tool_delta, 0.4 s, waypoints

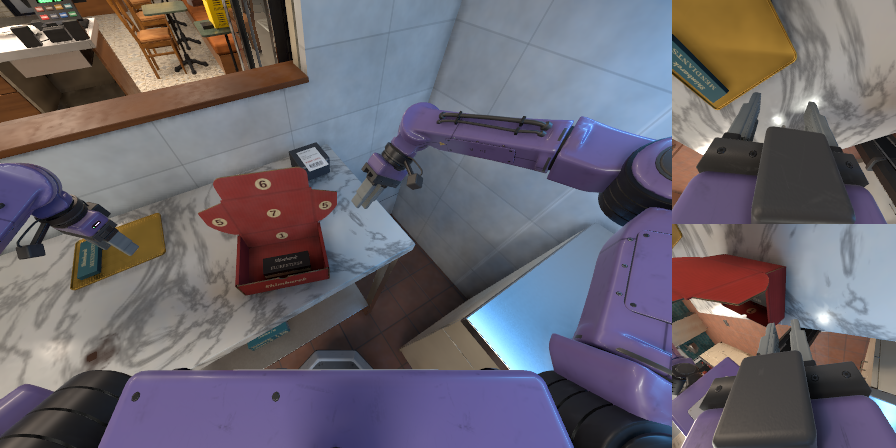R 65 438 375, -51 82 -26, 73 57 36, 21. L -546 491 276, 0 100 -1, 97 0 -23, 63. Base. Head 0 55. Camera 611, 0 82 57, 100 0 0

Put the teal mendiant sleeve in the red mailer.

R500500500 L496396503501501439500 B500500500
